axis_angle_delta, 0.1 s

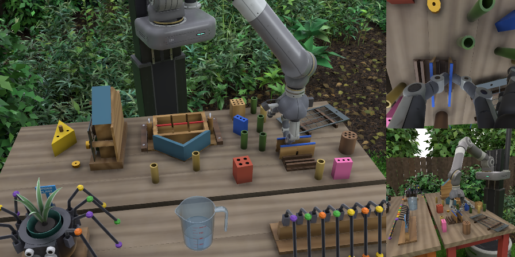R 651 176 68, -6 2 -100, -94 34 7, 1, tips 0 -13 176, 30 121 160, 0 11 178, -30 121 160. Base. Camera 1534 -568 863, -76 34 -56, 43 90 -4

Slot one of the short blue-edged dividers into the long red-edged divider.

position: -0.1 -0.1 1.5; gripper: 0.0; thumb: 0.0 1.0 -0.4; index: 0.0 -0.8 0.6; middle: 0.0 -1.7 -0.8; ring: 0.0 -0.8 0.6
